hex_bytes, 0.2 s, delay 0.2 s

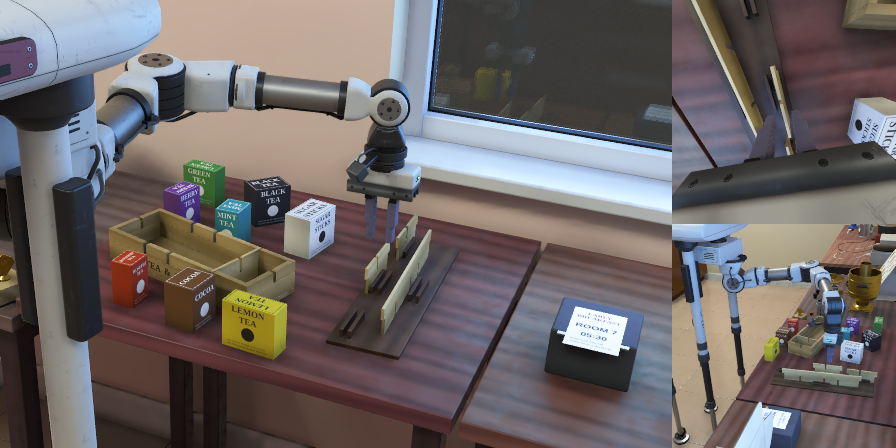R 108 657 1425, 1 100 -2, -94 2 35, 23. Base. Camera 750, 2 41 91, 100 -5 0

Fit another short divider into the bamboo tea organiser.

7FD8038D9800800800EB2800800800
